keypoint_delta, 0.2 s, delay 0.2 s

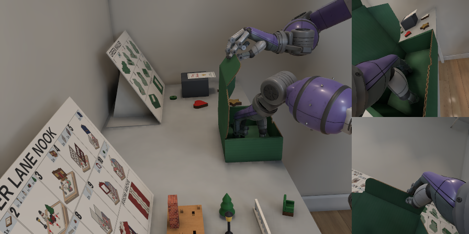R 144 241 949, -81 54 -24, -56 -83 3, 0, tips 16 42 123, 24 53 126, 6 53 124, -11 43 56. L 183 476 871, -1 100 0, 56 0 -83, 68, tips 14 -5 124, 24 -87 125, 6 -87 125, -10 -40 65. Base. Camera 1273, -3 40 92, 100 7 0

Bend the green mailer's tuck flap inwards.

R519553499463439502474434502t503534480i493477488m499483489r500500500 L501511498499499504504500497t501498500i500500500m500500500r500500499
